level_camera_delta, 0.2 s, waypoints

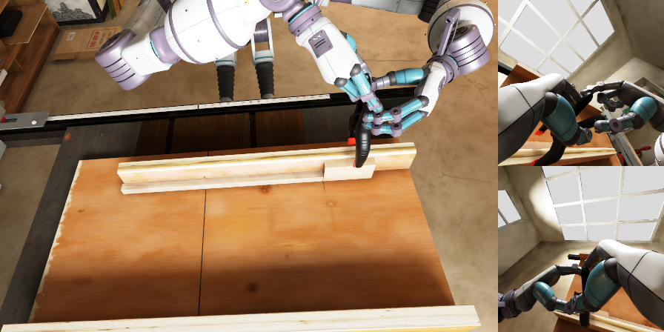R 193 498 520, 64 77 2, 2 0 -100, 45, tips 22 15 153, 21 105 155, 9 56 79. L 198 540 520, -98 18 -1, -1 0 100, 63, tips 22 -18 153, 30 -102 154, 6 -100 154. Camera 814, -7 82 57, 100 9 0

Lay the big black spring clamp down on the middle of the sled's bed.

R499486500500500500485t501528495i503472497m500500500 L501487500500500500485t500474496i500515499m501509498
